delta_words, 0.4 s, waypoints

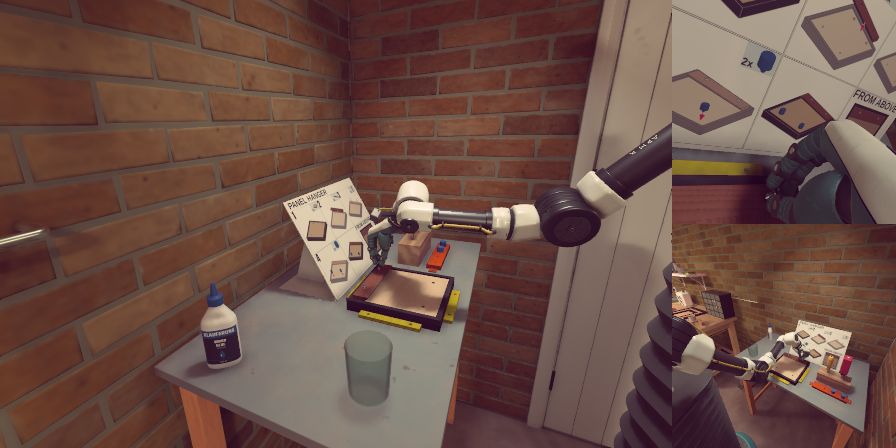R 111 379 847, 0 100 0, -54 0 84, 2, tips 15 39 125, 24 56 126, 7 55 125, -10 42 59, -22 40 53. Base. Camera 448, -1 30 95, 100 4 0

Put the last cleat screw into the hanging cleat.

R down 4 close 2t500507498i499496498m500496498r500499500l500500500 B500500500
